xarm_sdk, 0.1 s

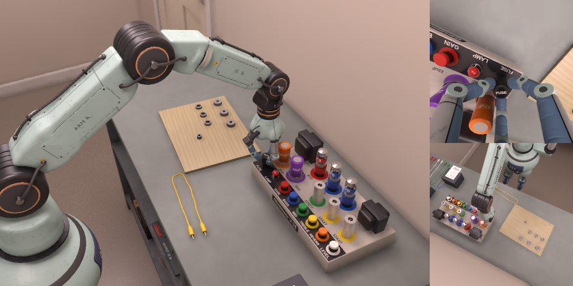R 605 -3 91, -1 -1 -100, 12 99 -1, 24, tips 0 -19 147, 17 9 146, -18 10 147. Base. Camera 84 -777 951, 32 68 -66, 89 -46 -4
arm.set_servo_cartesian([605.3, -2.8, 90.6, -179.3, -0.6, 173.0])
arm.set_gripper_position(142)
arm.move_thumb(0.0, -19.3, 146.5)
arm.move_index(17.4, 9.3, 146.4)
arm.move_middle(-17.8, 10.1, 146.7)
base.move(0.0, 0.0, 0.0)

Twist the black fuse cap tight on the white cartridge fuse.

arm.set_servo_cartesian([605.4, -2.8, 90.8, -179.3, -0.6, 187.5])
arm.set_gripper_position(168)
arm.move_thumb(0.0, -20.8, 146.4)
arm.move_index(19.2, 10.5, 146.3)
arm.move_middle(-18.3, 11.1, 146.5)
